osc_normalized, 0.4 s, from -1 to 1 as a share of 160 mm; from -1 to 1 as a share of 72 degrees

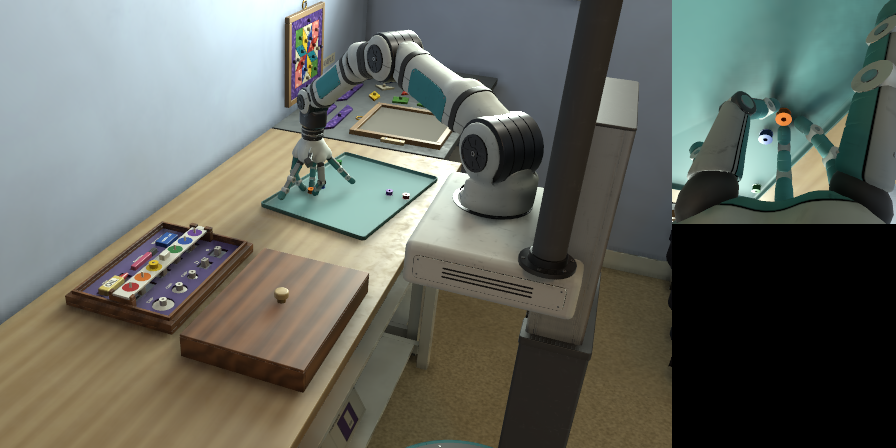R 605 -439 19, 0 0 -100, 80 -60 0, 27, tips 0 -21 147, 113 -37 129, 13 17 147, -12 17 147, -111 -36 131. Base. Camera -75 1198 866, 30 -83 -48, -93 -36 4

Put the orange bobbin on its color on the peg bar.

[0.003, 0.000, 0.000, 0.000, 0.000, 0.000, 0.81, 0.000, 0.042, 0.000, 0.000, 0.000, 0.000, -0.024, -0.031, 0.001, 0.027, -0.028, 0.000, 0.000, 0.000, 0.000, 0.000, 0.000, 0.000]
